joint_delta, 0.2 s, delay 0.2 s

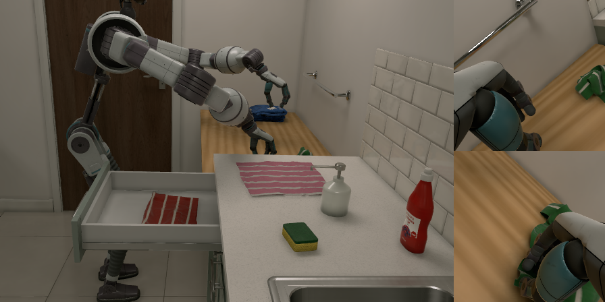R joints 91 61 -104 110 30 -45 71, 675 -280 820, 3 0 -100, 99 11 3, 13, tips 23 44 151, 29 75 153, 6 79 153. L joints 90 25 -73 93 44 -67 45, 810 -71 1030, 9 -4 -100, -91 40 -9, 30, tips 21 -33 153, 30 -83 155, 6 -83 154. Torso joints 509. Base. Camera 30 -2035 1503, 25 91 -33, 97 -25 5

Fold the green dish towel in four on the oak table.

R497503500503498500502494t500503500i500497500m500497500 L500500500499500500500501t500500500i500500500m500500500
